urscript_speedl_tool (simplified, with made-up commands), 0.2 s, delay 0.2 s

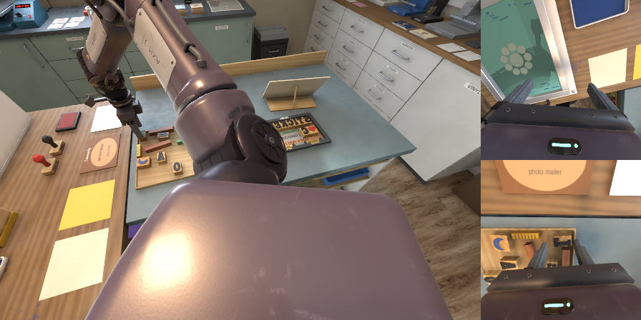R -386 509 522, 0 100 0, -37 0 93, 52. L -455 386 -106, 0 100 0, 9 0 100, 110. Base. Head -85 53. Camera 1424, 0 80 60, 100 0 0

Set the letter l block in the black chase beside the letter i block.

right: speedl(in_tool([0.001, 0.006, 0.013, 0.00, 0.00, 0.00]), a=5)
right: rq_move(134)
left: speedl(in_tool([0.000, 0.000, 0.000, 0.00, 0.00, 0.00]), a=5)
left: rq_move(0)
set_base([0.000, 0.000, 0.00])
set_head([0.00, 0.00])
